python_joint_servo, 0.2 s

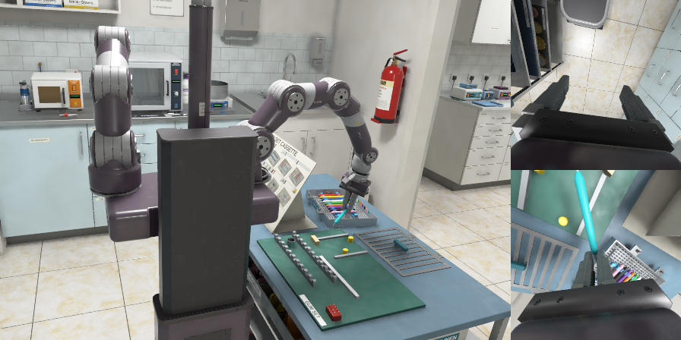R joints 84 41 34 71 13 38 -43, 140 -613 108, 13 8 -99, 77 62 16, 11. L joints -7 12 34 106 0 27 7, 386 148 199, 0 0 -100, 0 100 0, 94. Torso joints 834. Base. Camera -1034 251 776, 86 -36 -36, -36 -93 7
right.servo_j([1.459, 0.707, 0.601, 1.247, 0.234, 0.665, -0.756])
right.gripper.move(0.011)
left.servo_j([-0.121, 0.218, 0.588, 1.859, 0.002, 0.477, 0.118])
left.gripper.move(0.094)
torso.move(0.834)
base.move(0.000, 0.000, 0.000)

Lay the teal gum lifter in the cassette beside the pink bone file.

right.servo_j([1.447, 0.784, 0.546, 1.161, 0.274, 0.701, -0.604])
right.gripper.move(0.000)
left.servo_j([-0.121, 0.218, 0.588, 1.859, 0.001, 0.478, 0.120])
